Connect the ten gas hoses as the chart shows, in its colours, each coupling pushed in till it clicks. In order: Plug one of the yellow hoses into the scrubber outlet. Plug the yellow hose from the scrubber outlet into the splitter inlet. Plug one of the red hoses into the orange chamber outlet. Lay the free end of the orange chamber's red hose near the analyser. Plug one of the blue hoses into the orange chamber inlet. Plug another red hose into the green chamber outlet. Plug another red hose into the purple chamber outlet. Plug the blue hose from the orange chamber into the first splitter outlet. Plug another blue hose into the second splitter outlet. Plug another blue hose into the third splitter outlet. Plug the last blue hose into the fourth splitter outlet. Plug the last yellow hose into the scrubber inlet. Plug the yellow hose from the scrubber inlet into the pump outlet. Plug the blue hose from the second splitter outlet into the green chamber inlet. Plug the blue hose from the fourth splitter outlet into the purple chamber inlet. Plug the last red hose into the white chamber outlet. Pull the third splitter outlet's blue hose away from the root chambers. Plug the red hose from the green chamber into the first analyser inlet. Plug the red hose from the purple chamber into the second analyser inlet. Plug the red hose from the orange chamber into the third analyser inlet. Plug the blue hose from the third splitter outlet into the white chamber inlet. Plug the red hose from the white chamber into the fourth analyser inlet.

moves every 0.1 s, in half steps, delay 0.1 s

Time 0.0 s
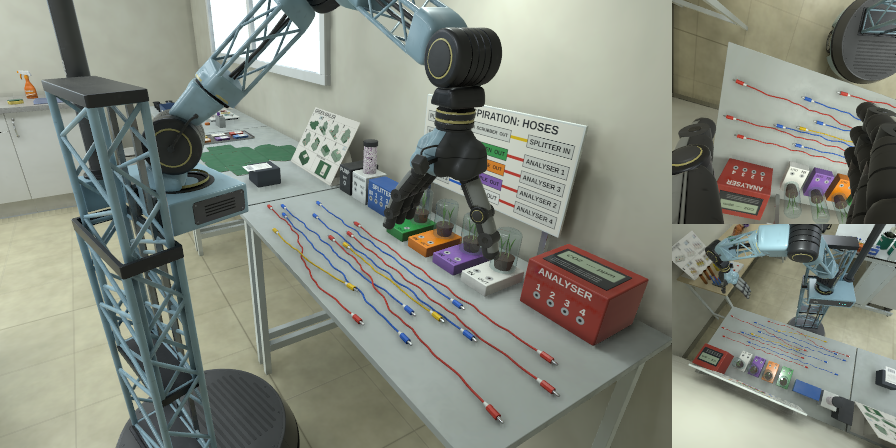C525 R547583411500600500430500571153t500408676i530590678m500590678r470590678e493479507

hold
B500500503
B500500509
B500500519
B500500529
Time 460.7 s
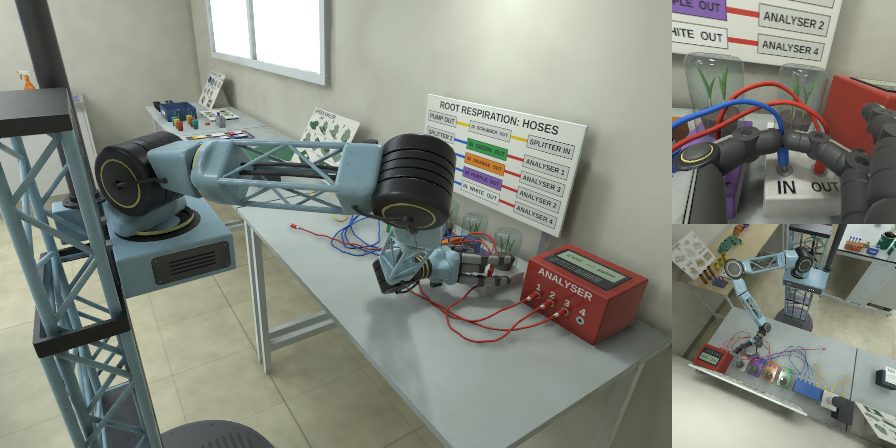C525 R599647499591504540541493409000t500487658i530595676m500509661r470595676e530556395

hold
R497502492
R495504485501502498500
R498510484
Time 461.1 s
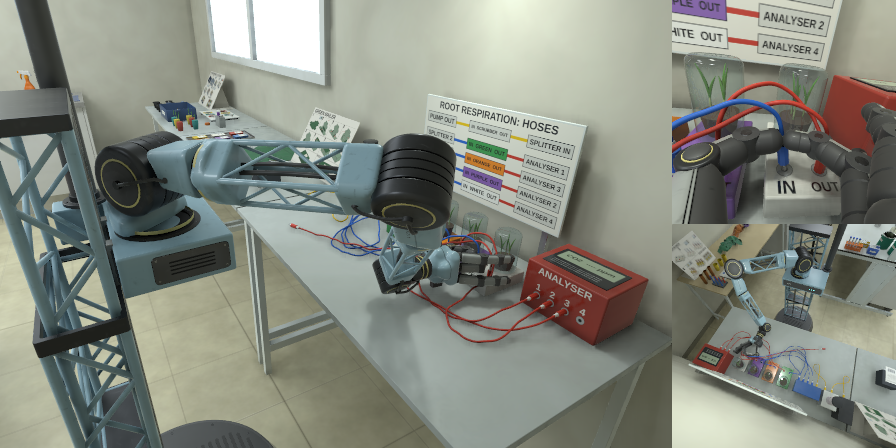C525 R599647498591504540541493409000t500486658i530595676m500509661r470595676e530557394

R500514489t500509495m500486491
Rt500510494m500484490
R499506497t500512493m500482489
Rt500513492m500481487
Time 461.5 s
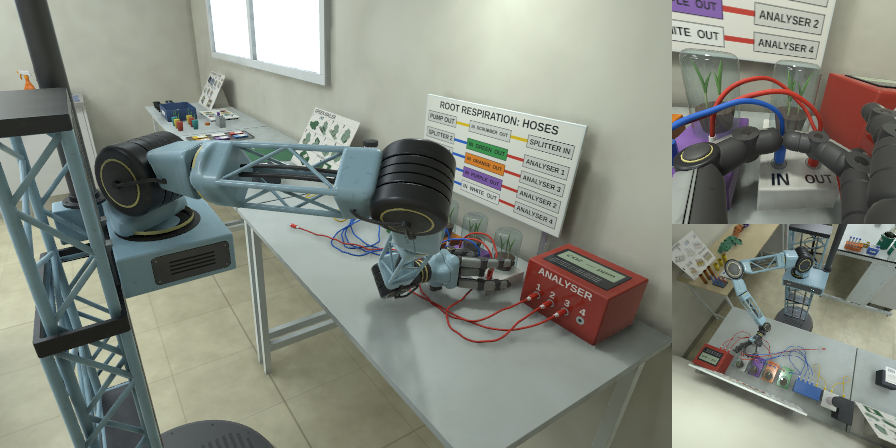C525 R599648496592503540540493409000t500486659i530595676m500508661r470595676e530558394

Rm500480487
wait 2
R501510498
R502514496
R502518496
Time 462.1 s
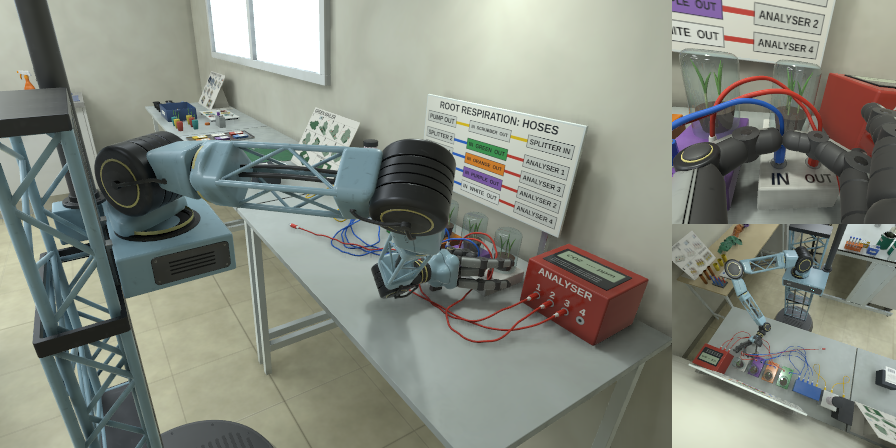C525 R599648496592503540540493409000t500486659i530595676m500508661r470595676e530559394

R502522496499500502500
R501524498
R499520497
R499522497
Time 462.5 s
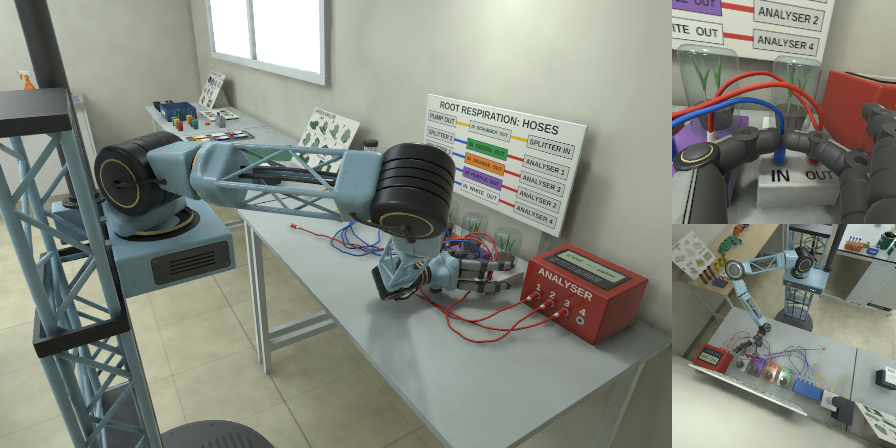C525 R599649496592503540540494409000t500486659i530595676m500508661r470595676e530560394

hold
hold
R499512497
R498502499
Rt500509494i500507496m500487491r500508497
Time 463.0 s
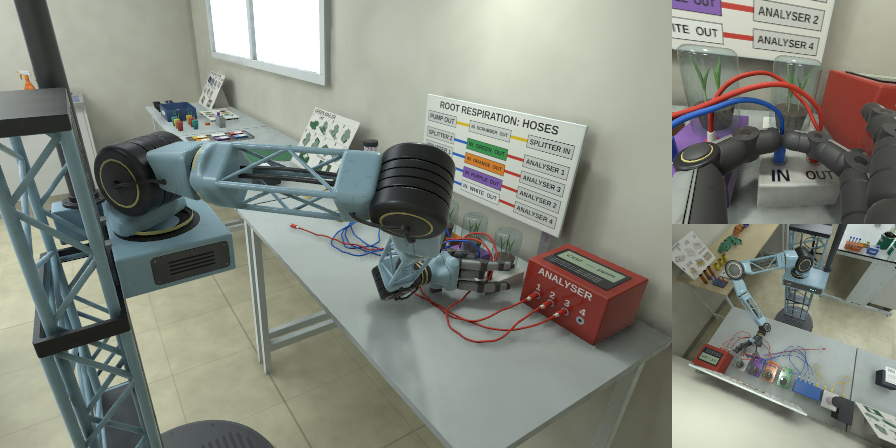C525 R599649496592504540540494409000t500486659i530595676m500508661r470595676e530559394

R498502499t500499497i500517491m500501496r500517491
Rt500493499i500521487m500510499r500524485
Rt500492499i500519487m500512499r500520486
Rt500492500i500514490m500511501r500514489
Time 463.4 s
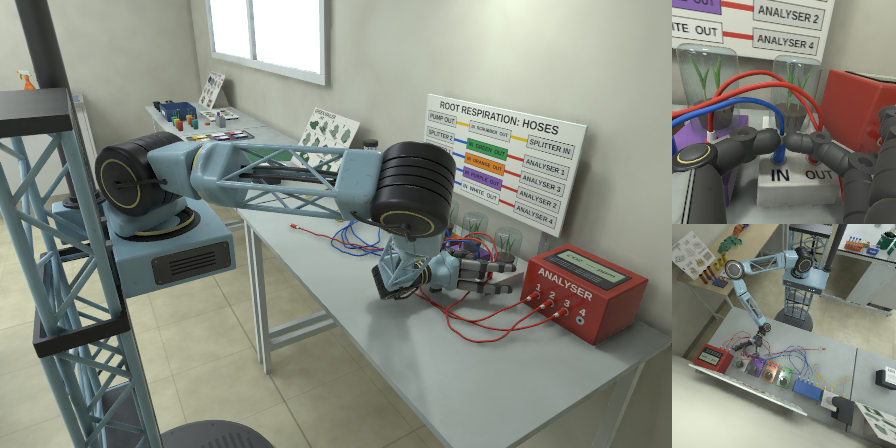C525 R599649496592504540540494408010t500482657i530615665m500515659r470618663e530559394

Rt500494501i500510492m500505501r500507494
hold
Rt500500501
R500498500t500501500
Rm500499500
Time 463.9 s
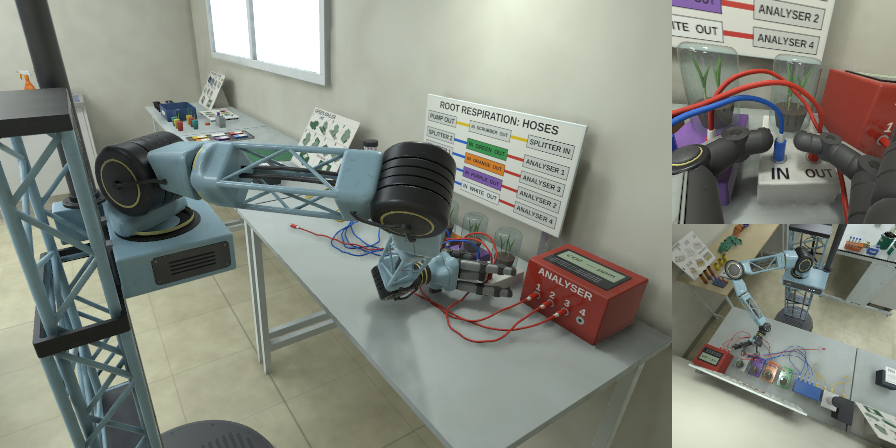C525 R599650496592504540540493409019t500477658i530624658m500520660r470624657e530559394

hold
Rt500501500
R496500498t500499500m500502500
R480498492
R458494481
R437492470
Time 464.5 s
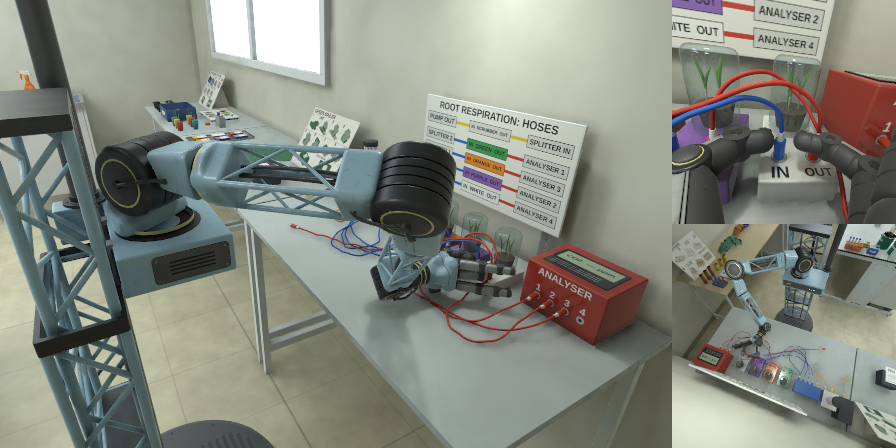C525 R596649495592504540540493409021t500477658i530624658m500521660r470624657e529558392

R423490462498500506500
R416490457492500520500
R412486456484500534500e464412451
R414484457481500542500e457388452
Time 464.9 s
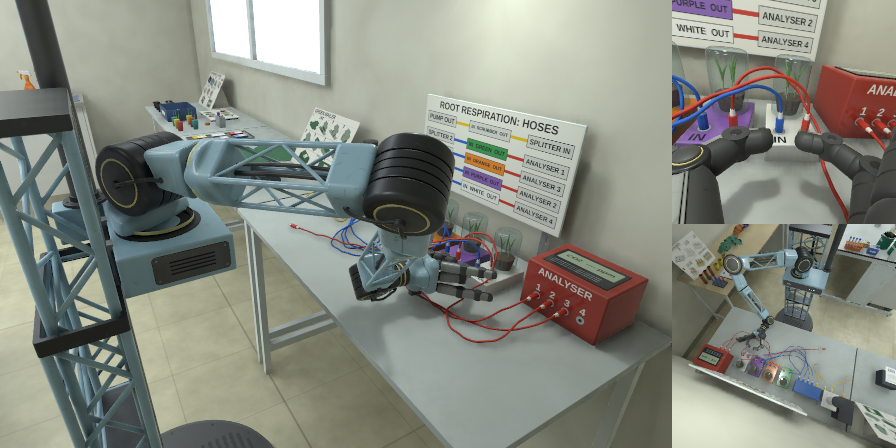C525 R580647487591514539540493409022t500477658i530624658m500522660r470624657e524547383

R419484454483500543500e450392454
R426482459483500543500e440406441
R440472467481500542500e435406448
R454458475482498540500e434388471
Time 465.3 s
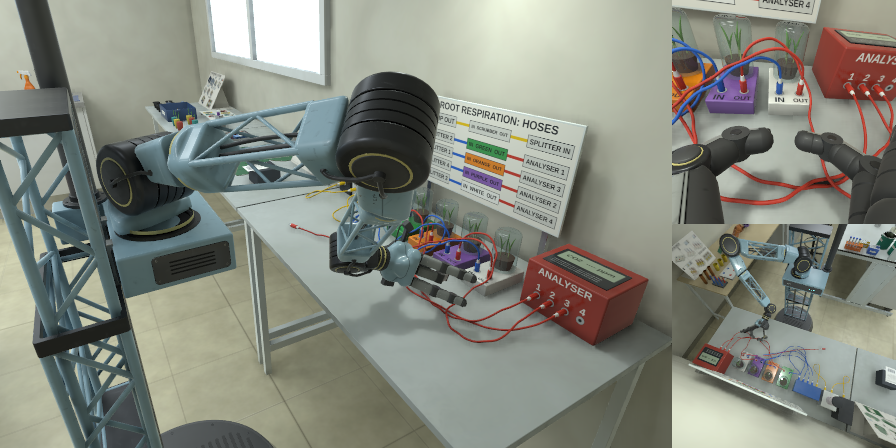C525 R563644478582545535542494409022t500477658i530624658m500522660r470624657e512527373

R462452482484498539500e433372495
R469452485485498537500e436372513
R477452488486500533500e441380528
R483454493485500531500e444384542
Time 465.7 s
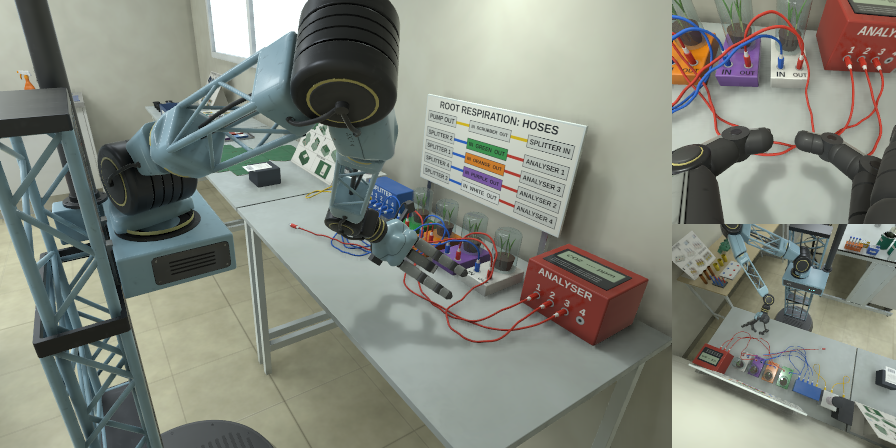C525 R555635474567568529544495410022t500477658i530624658m500522660r470624657e500503373

R487456495486500529500e443386557
R489458495489498528500e443390566
R489462495489498526500e447398573
R493466497492500520500e454416570
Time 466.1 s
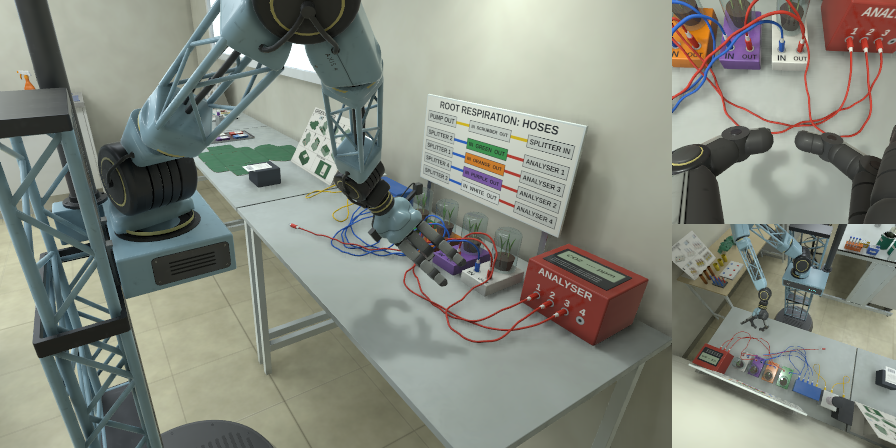C525 R551627472552582523545496411022t500477658i530624658m500522660r470624657e489482385

R496478500495500513500e470450546
Re489480521
hold
hold
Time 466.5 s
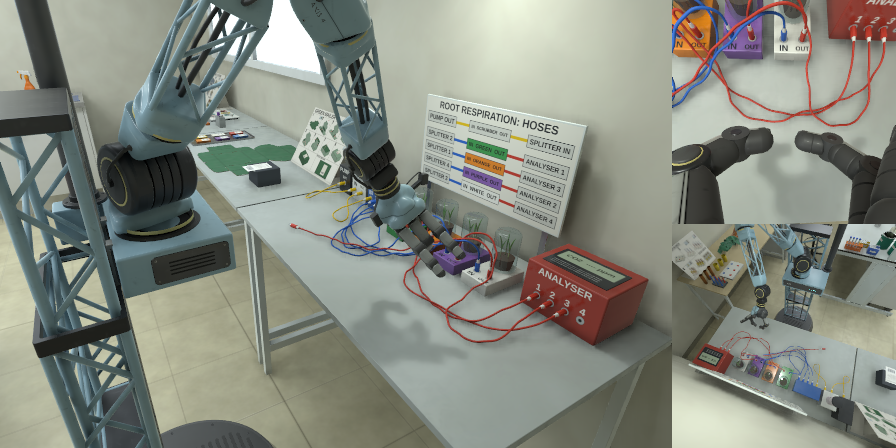C525 R550624471546587520545496411022t500477658i530624658m500522660r470624657e485475391

R485504520494478498500
R471510536490456494500
R462512547487444490500
R460512551487440490500
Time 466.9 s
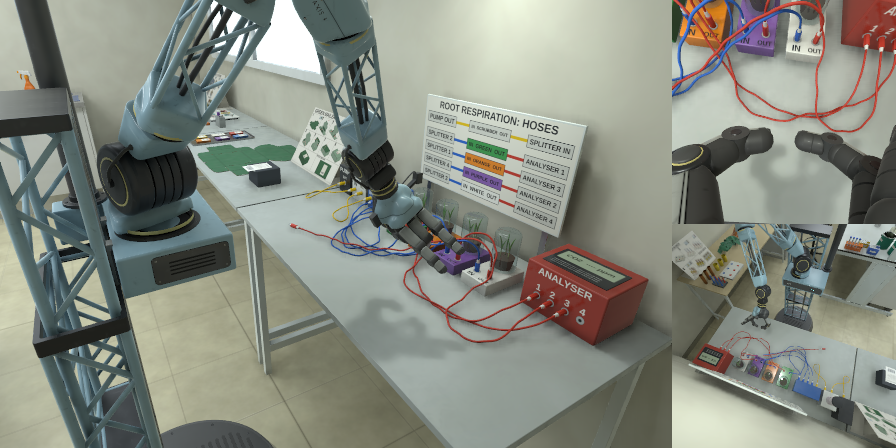C525 R546625477544586525562491422022t500477658i530624658m500522660r470624657e486475394

R458512550487436490500
R459514553487436490500e512498529
R460514551487436488500e515502528
R460512551489438489500e516500530
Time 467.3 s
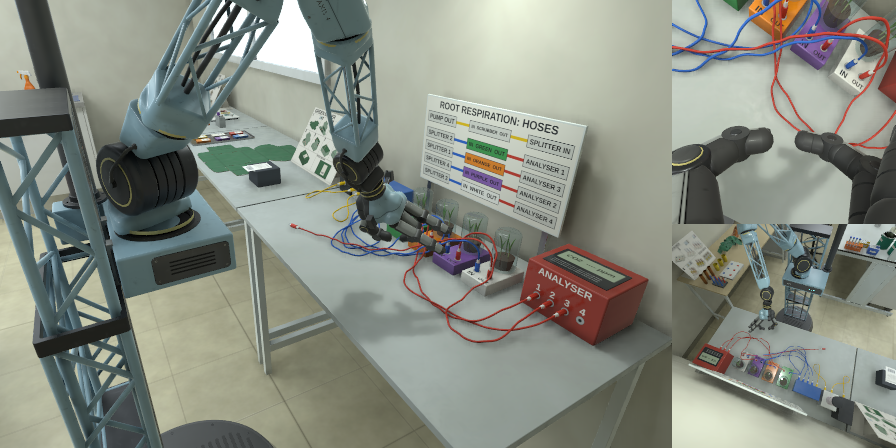C525 R538628488537586535589478460022t500477658i530624658m500522660r470624657e489475400

R457512552490438487500e517500533
R459512553492436488500e518502535
R460512551492436488500
R460512551493438486500
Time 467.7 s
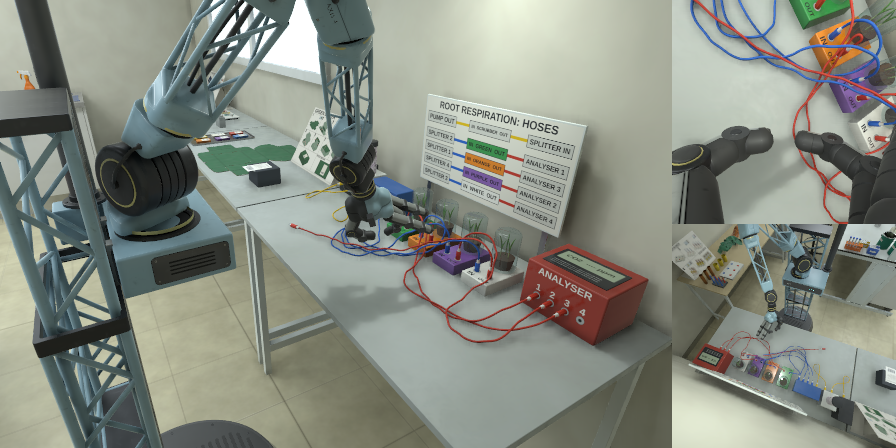C525 R529630499526586543594468507022t500477658i530624658m500522660r470624657e493475408

R460512551493438486500
R463512550495436485500
R463512550495436485500
R461512549495438485500
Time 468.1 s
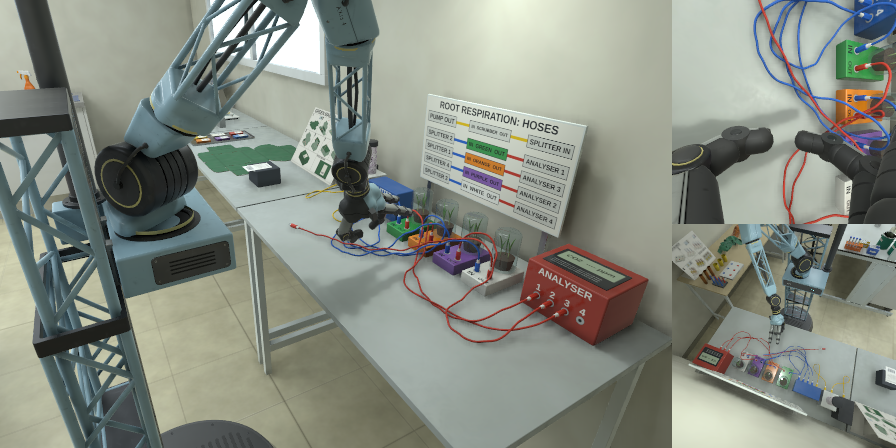C525 R520633510514586549577459550022t500477658i530624658m500522660r470624657e497476417

R462512551495438485500
R462512551496438483500
R463512550498438484500
R463512548498438484500
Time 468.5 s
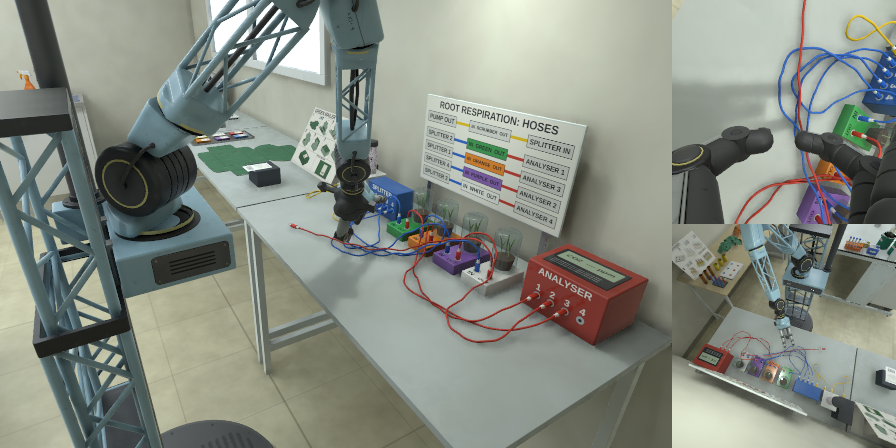C525 R512636521502587550540454579022t500477658i530624658m500522660r470624657e501478427

R465512549499438482500
R463510550499438482500
R463510548499438482500
R463512548499438482500
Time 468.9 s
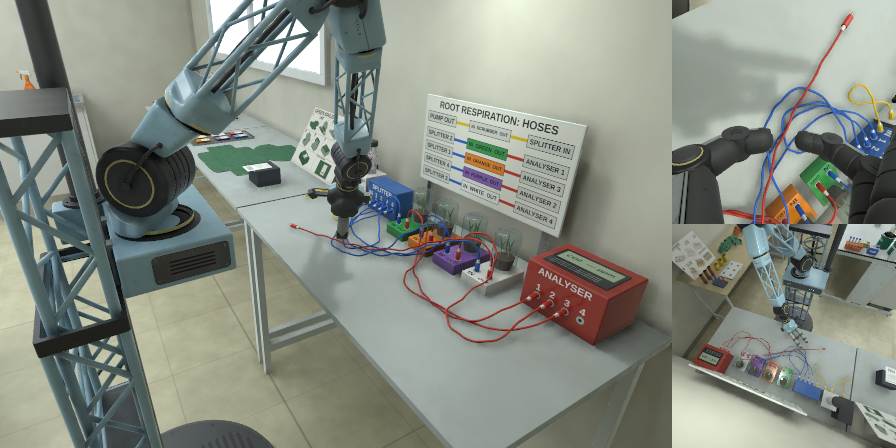C525 R504638531491588547494453588022t500477658i530624658m500522660r470624657e503480439

R465512549500438483500
R465510549500436483500e504510560
R463508548500438483500
R463510548500438483500
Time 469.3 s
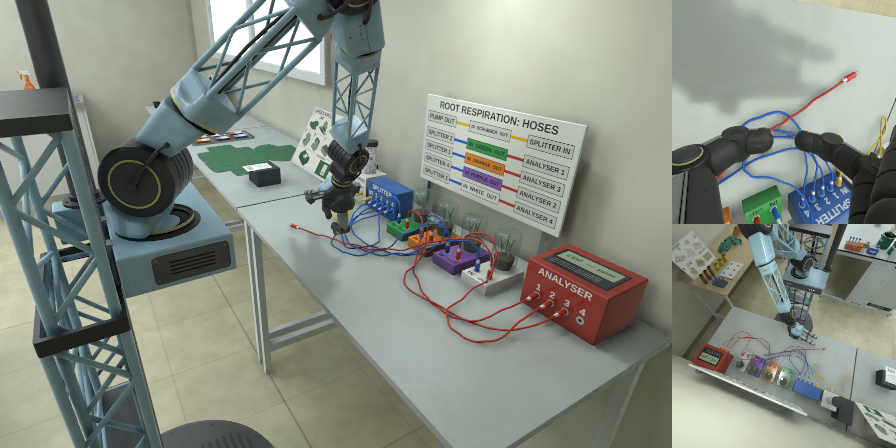C525 R496641541482590540449456574022t500477658i530624658m500522660r470624657e504482451

R463510548500438483500
R464510546500438483500
R463510548501438481500
R463510548500438483500
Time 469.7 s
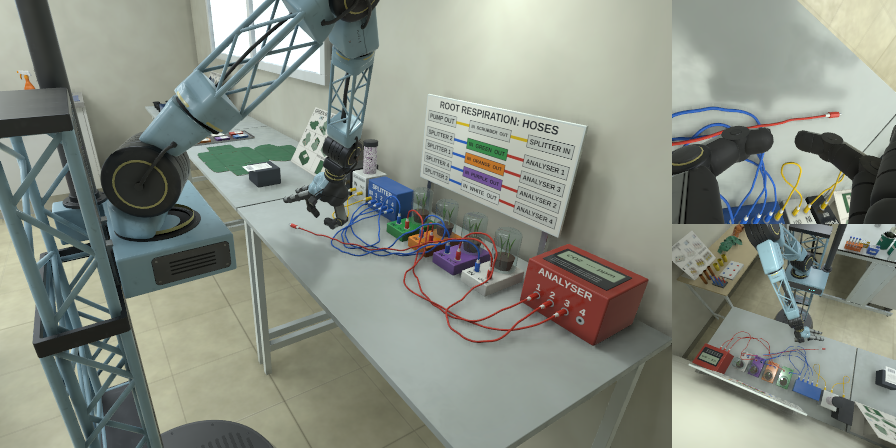C525 R488643551477592531416465542022t500477658i530624658m500522660r470624657e504485464

R464510546500438483500
R466510547500438483500
R463510548499438482500
R463510548499438482500
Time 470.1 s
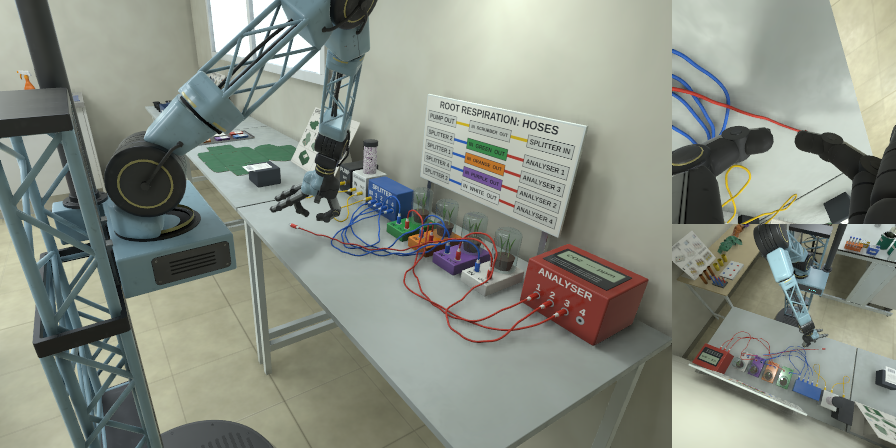C525 R481645560477595520403477499022t500477658i530624658m500522660r470624657e502489478

R462510547499438482500
R462510545500436485500
R462508547498436484500
R463510548498438484500
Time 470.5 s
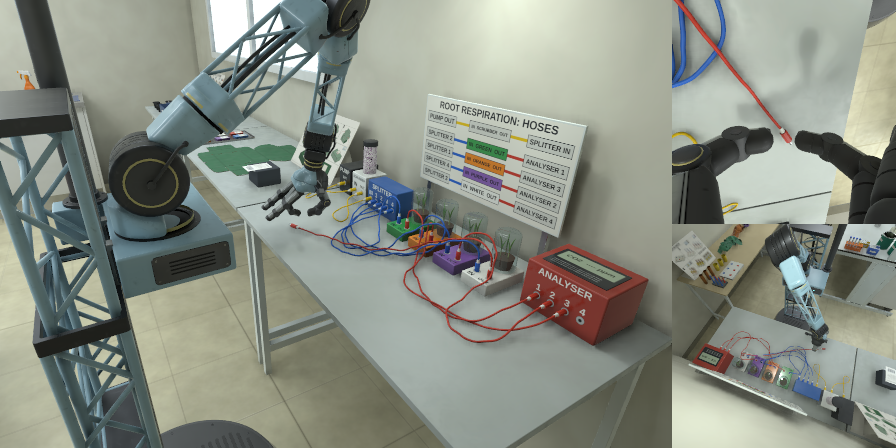C525 R473648570481598509412488454022t500477658i530624658m500522660r470624657e499493491

R462514547498442484500
R466520540497448486500
R479532526499468491500
R491540511500488496500
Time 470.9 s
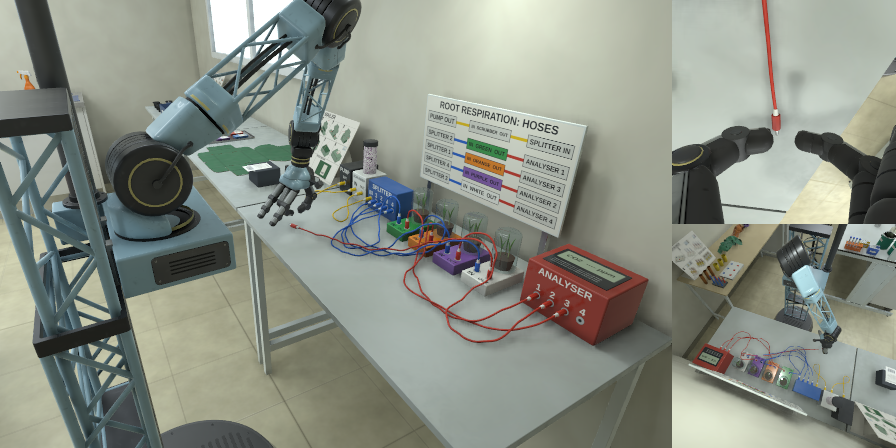C525 R466651579489599501437494422022t500477658i530624658m500522660r470624657e495499503

R497528501
hold
hold
R501500498
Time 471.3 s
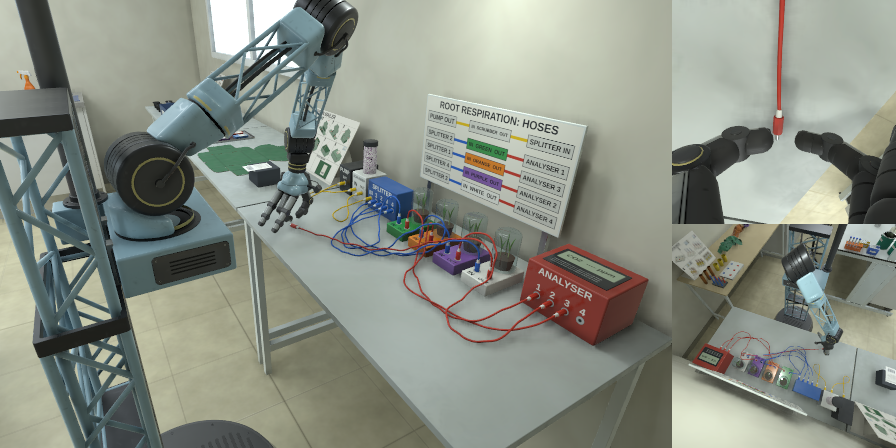C525 R465656580490600501439495421022t500477658i530624658m500522660r470624657e495501506

hold
hold
R501500498
R505504498
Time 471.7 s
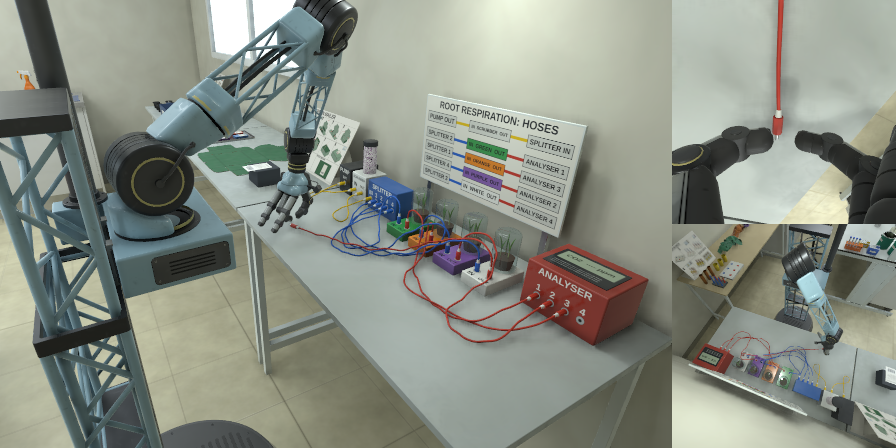C525 R465656580490600501439495421022t500477658i530624658m500522660r470624657e495501506

R507508499500502500500
R507510499
R506510496
R506510496502502501500
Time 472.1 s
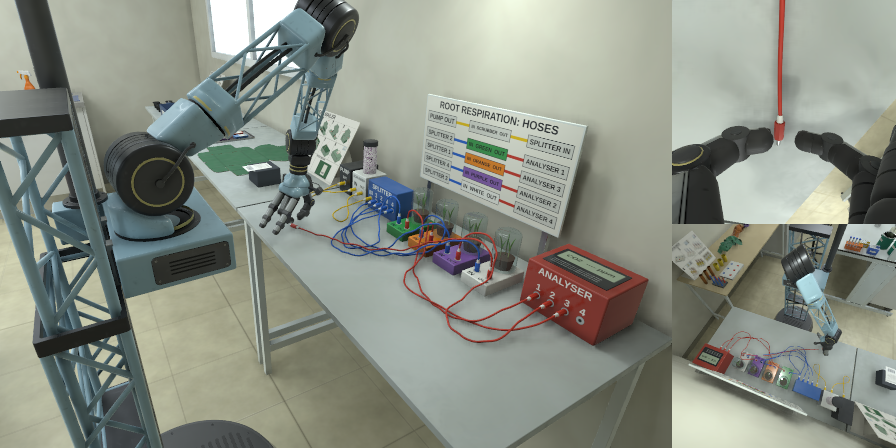C525 R467658579490600501438495422022t500477658i530624658m500522660r470624657e496502506

R506508496
R505508498500502500500
R505508498
R505510498500502500500
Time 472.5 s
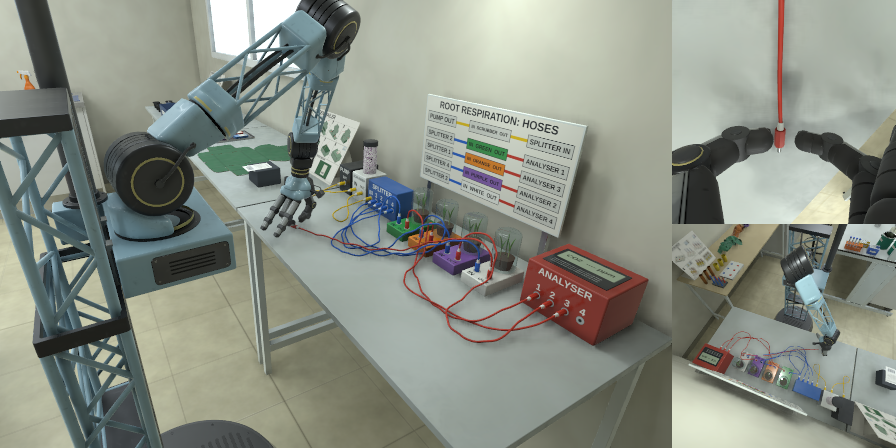C525 R468660579490599502437495423022t500477658i530624658m500522660r470624657e496503506

R505510498
R503510497
R501510498
R500510500
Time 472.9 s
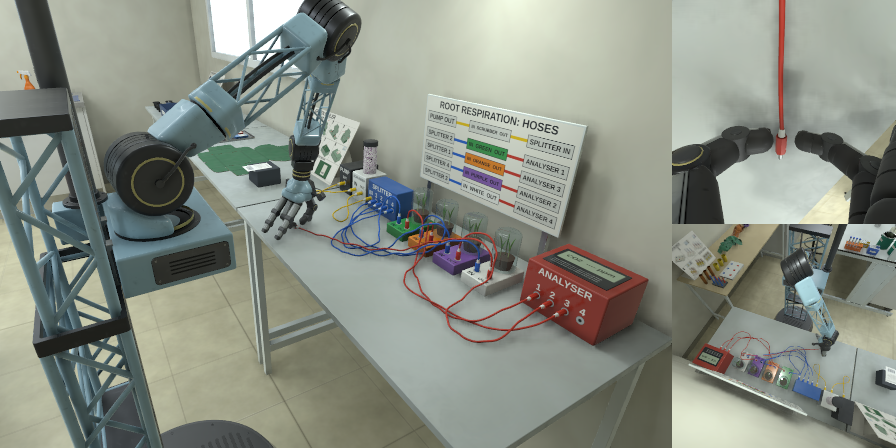C525 R469663578490599502436495423022t500477658i530624658m500522660r470624657e497504506

R500508500
R500508500
R500506500
R500506500
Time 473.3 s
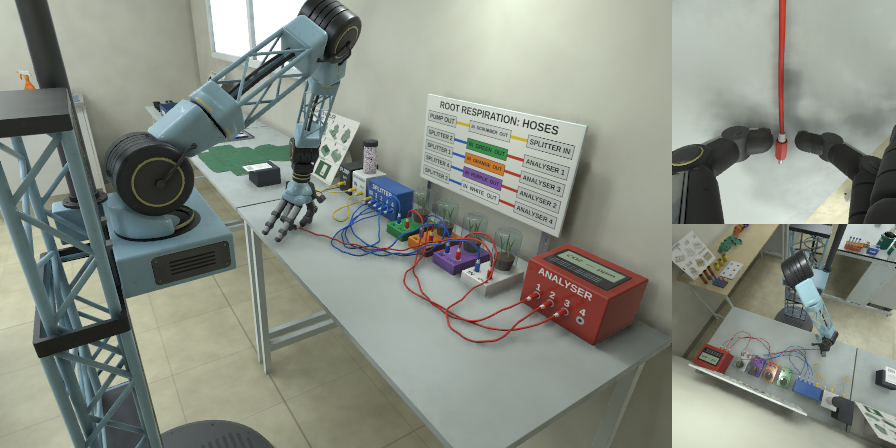C525 R469664578490599502436495423022t500477658i530624658m500522660r470624657e497506507

R500506500
R500506500
R500506500
R501506498
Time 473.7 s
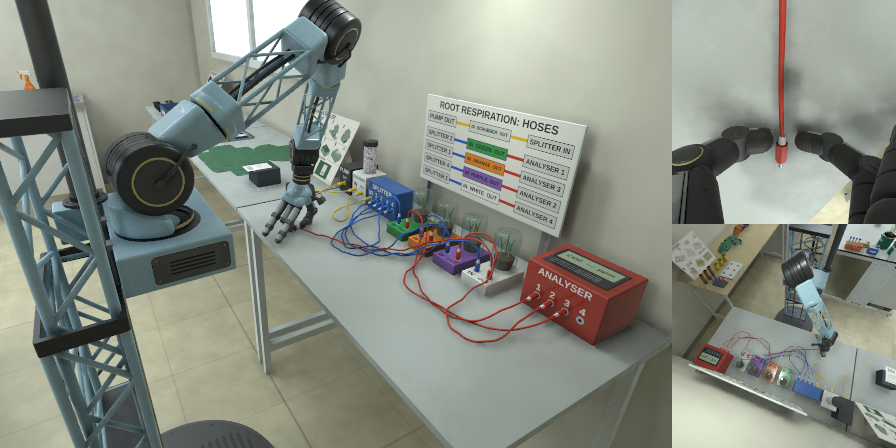C525 R469666578490599502436495423022t500477658i530624658m500522660r470624657e497506508

R500500500
hold
Rt500499501
R501500498
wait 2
R501500498
Rt500502500m500498500
R501500498t500505500m500495500
Rm500495500
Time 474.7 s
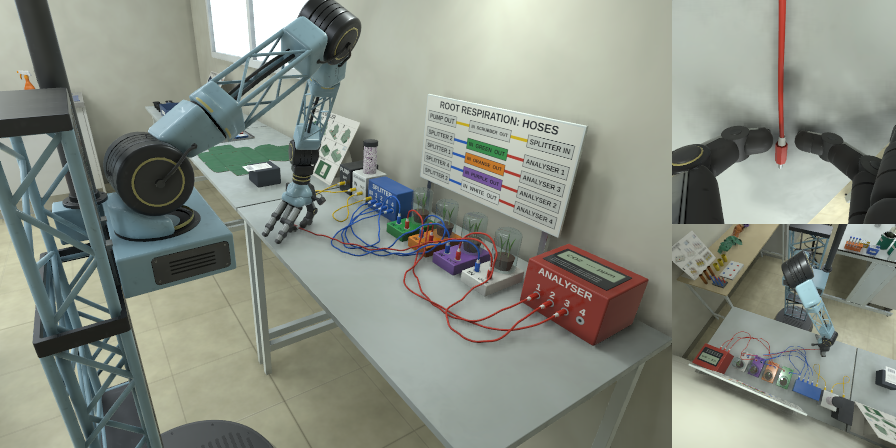C525 R469666578490599502436495423021t500477658i530624658m500521660r470624657e497506508

Rt500504500m500495500
Rt500503500m500495500
Rt500503500m500495500
Rt500504500m500495500
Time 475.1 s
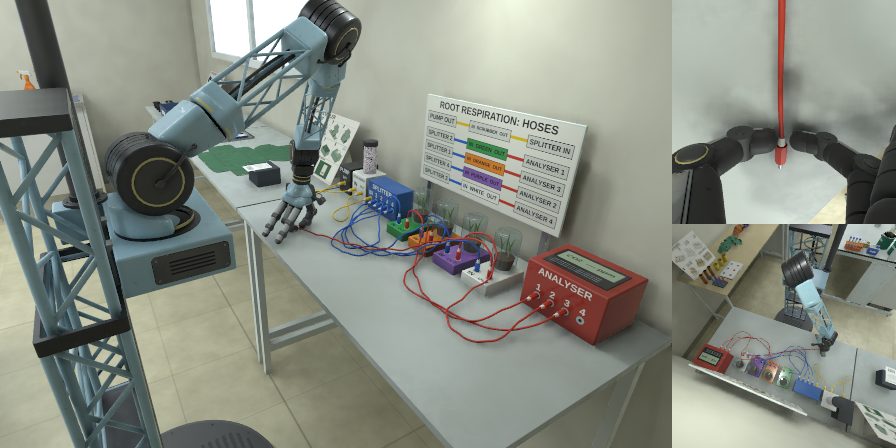C525 R469666578490599502436495423010t500482658i530624658m500514660r470624657e497506508

Rt500504500m500495500
Rt500504500m500495500
Rt500504500m500496500
Rt500503498i500500499m500494497r500498502
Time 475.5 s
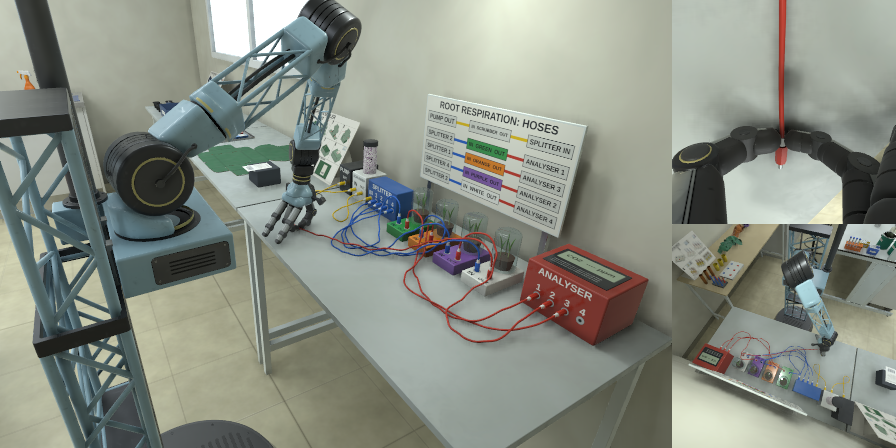C525 R469665578490599502436495423002t500485659i530624658m500510661r470624657e497506508

Rt500503497i500498501m500494496r500496504
R500500500t500504497i500498502m500493496
R500496500m500494497
R500492500i500502498
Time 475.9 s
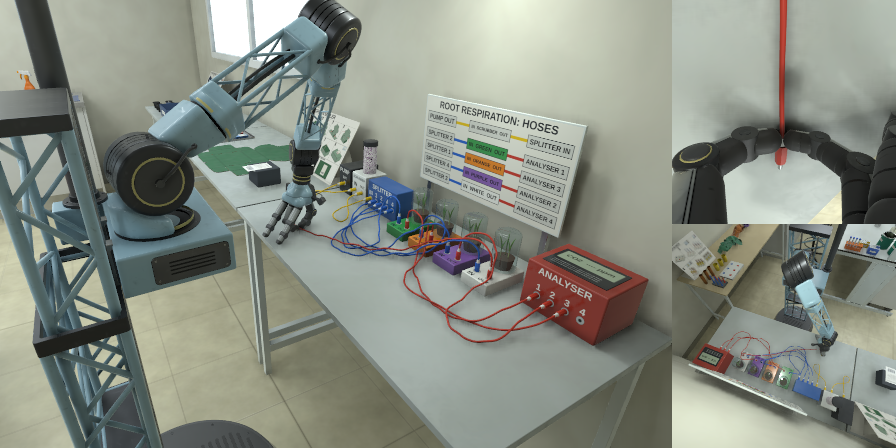C525 R469665578490599502436495423001t500485658i530618663m500509660r470621660e497506508

R500486500
R500480500
R500470500
R499464497
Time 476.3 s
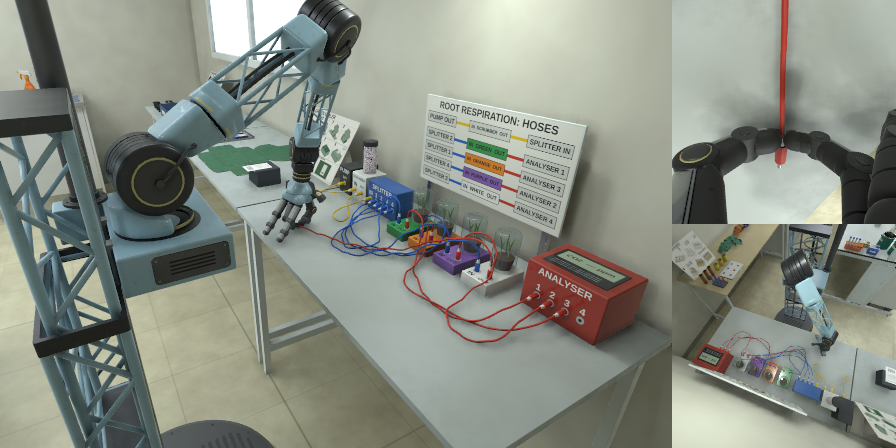C525 R469662578490599502436495423001t500485658i530616664m500509660r470621661e497503506

R501474498
hold
R499500502499500502500
hold
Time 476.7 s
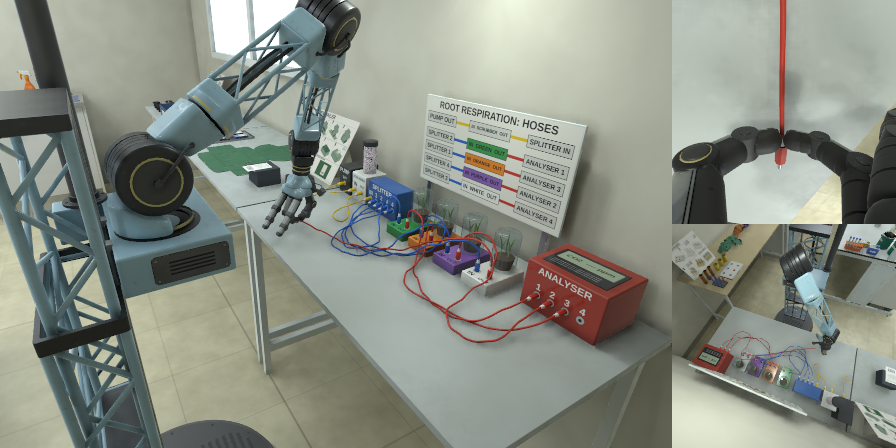C525 R469658578490599502436495423001t500485658i530616665m500509660r470621661e497502504

R500500500
R502498496
R510480480496500500500
R518456460489500500500
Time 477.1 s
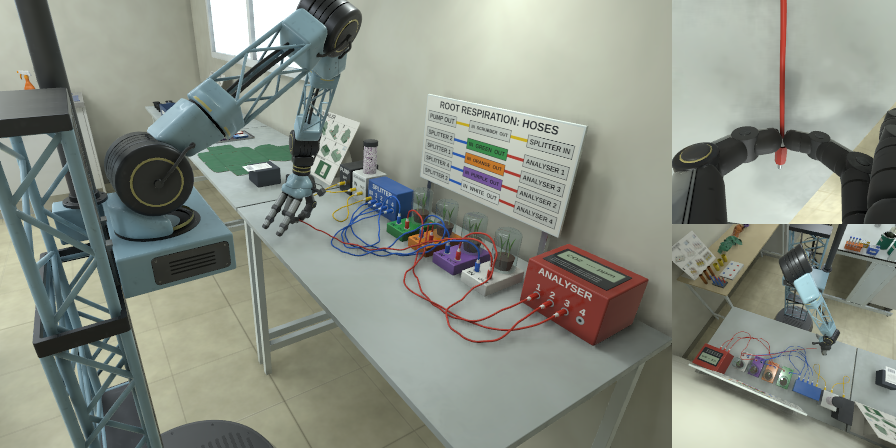C525 R469657578489599501436494423001t500485658i530616665m500509660r470621661e497501502

R529432438485502500500
R534418425480502501500
R537410418477504499500
R538408416474506496500
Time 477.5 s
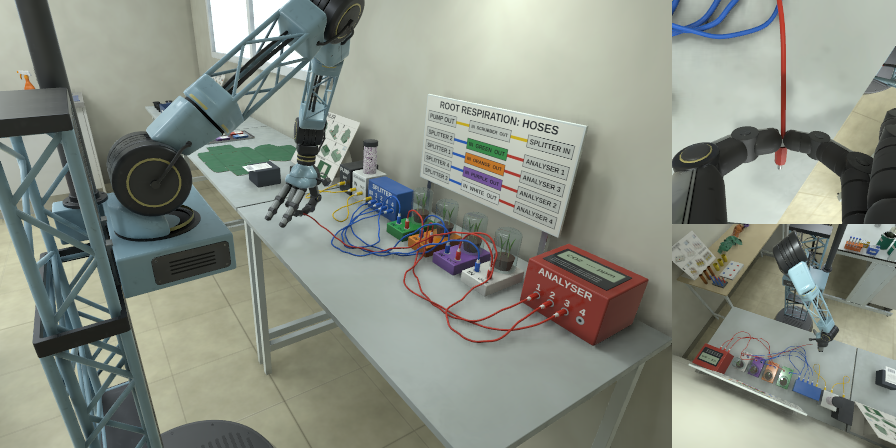C525 R475643564490599490435486425001t500485658i530616665m500509660r470621661e497490490

R536410417474506494500
R536410417475508492500
R538408416474510489500
R539410414476512486500
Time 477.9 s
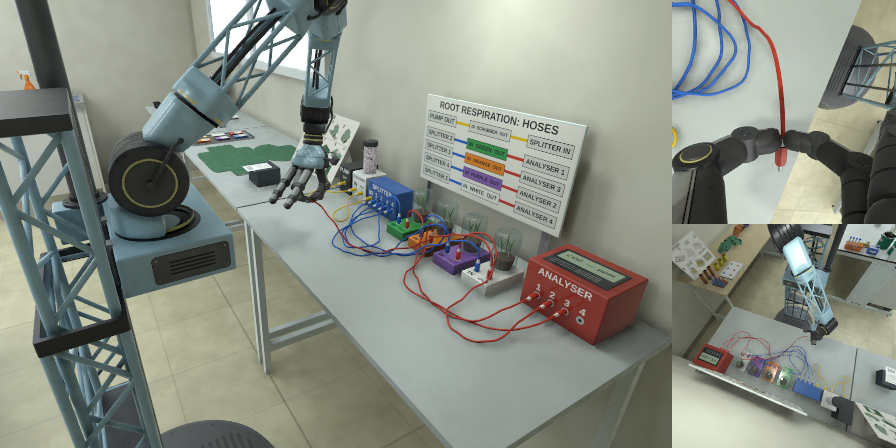C525 R483624546494597475430478432001t500486658i530616665m500509660r470621661e489476478

R540420411480516485500
R547430405484520487500
R559452397489526489500
R566474391495532491500
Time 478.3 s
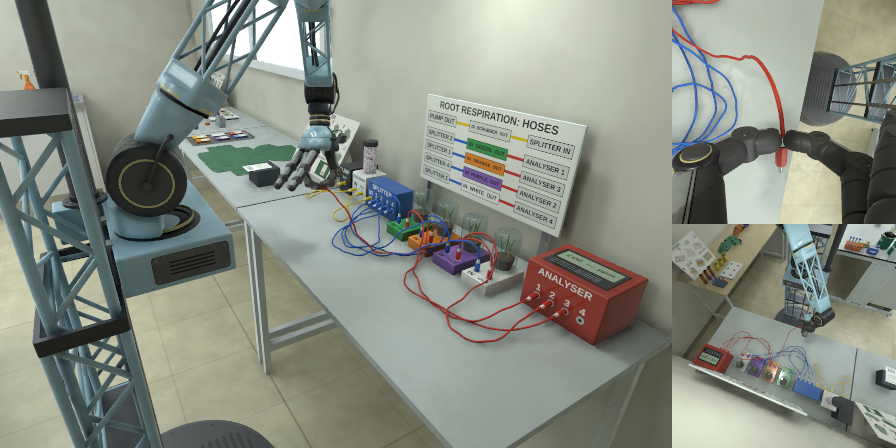C525 R492607527499593464421477444000t500486658i530616665m500509660r470621661e479464466

R569490388500538496500i500504497r500499501
R571498388505540498500
R573504389508542497500i500502498r500498502
R571506388508542497500r500497502
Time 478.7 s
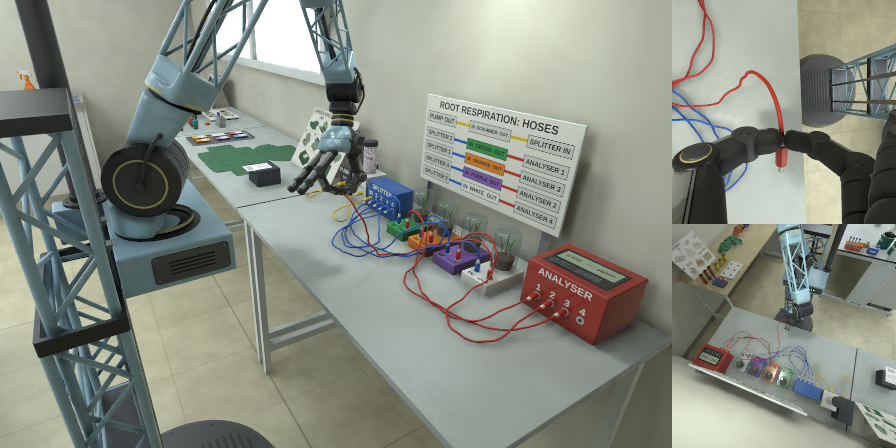C525 R507606503492594467407481468000t500486658i530618663m500509660r470620661e475459451

R571504389510542496500i500499501r500497502
R571504389510542496500i500496503r500498502
R570504386510542496500r500495503
R572504387510542496500i500499501r500496503
